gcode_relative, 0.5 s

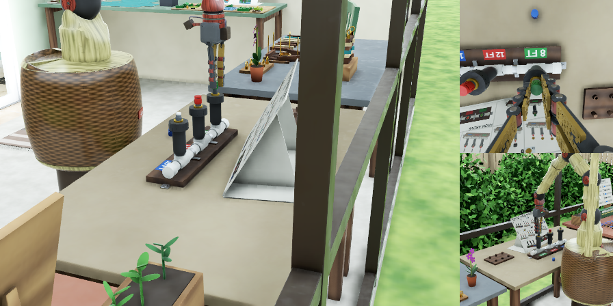R 477 -158 196, 0 0 -100, 26 97 0, 18. Base. Camera 667 -1770 633, -8 92 -38, 100 9 -1

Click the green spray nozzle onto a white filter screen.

G91 G1 X0.1 Y-0.8 Z-3.6 A0.0 B0.0 C0.0 S10.3
